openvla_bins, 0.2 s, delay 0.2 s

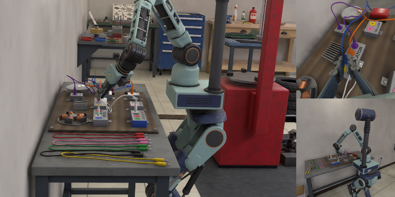R -200 -18 1860, -54 56 63, 70 -13 70, 10. Base. Camera 548, 5 -97 -25

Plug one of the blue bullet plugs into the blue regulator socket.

128 132 129 128 128 128 0 128 128 128
